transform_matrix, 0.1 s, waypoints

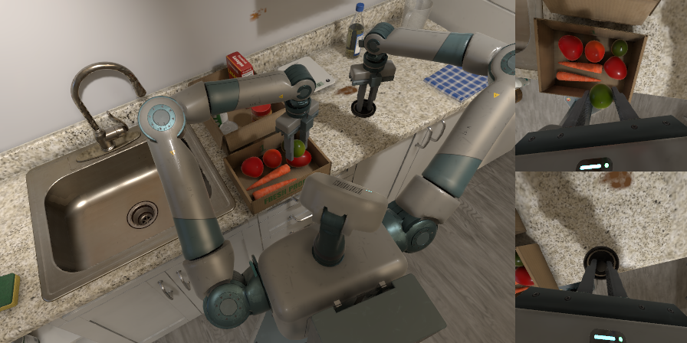R 525 -397 277, 0 0 -100, -26 -97 0, 22. L 421 -95 305, -1 1 -100, 41 -91 -1, 52. Base. Camera -182 187 1113, 57 -14 -81, -35 -93 -8
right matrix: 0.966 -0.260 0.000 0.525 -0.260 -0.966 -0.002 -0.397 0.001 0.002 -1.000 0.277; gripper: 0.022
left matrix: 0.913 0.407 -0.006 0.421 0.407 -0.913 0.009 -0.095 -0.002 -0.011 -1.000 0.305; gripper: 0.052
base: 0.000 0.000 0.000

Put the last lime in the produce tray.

right matrix: 0.966 -0.260 0.003 0.525 -0.260 -0.966 0.000 -0.397 0.003 -0.001 -1.000 0.277; gripper: 0.001
left matrix: 0.908 0.419 -0.002 0.413 0.419 -0.908 0.003 -0.131 -0.001 -0.004 -1.000 0.216; gripper: 0.051
